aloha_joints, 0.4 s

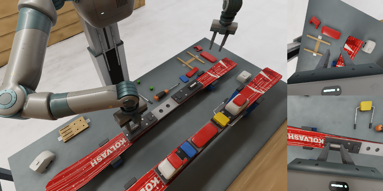R joints 61 44 -78 109 68 -89 63, 546 -227 121, 0 0 -100, 0 100 0, 43. L joints 87 78 -112 116 78 -68 -19, 451 474 144, 0 0 -100, 86 51 0, 45. Torso joints 891. Base. Camera 833 -361 801, -48 33 -81, 62 78 -4
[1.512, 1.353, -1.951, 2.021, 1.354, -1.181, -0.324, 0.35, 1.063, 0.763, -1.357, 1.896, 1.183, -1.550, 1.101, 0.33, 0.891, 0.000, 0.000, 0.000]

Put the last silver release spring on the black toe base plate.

[1.511, 1.352, -1.951, 2.020, 1.355, -1.181, -0.324, 0.35, 1.053, 0.762, -1.361, 1.892, 1.167, -1.539, 1.100, 0.26, 0.891, 0.000, 0.000, 0.000]
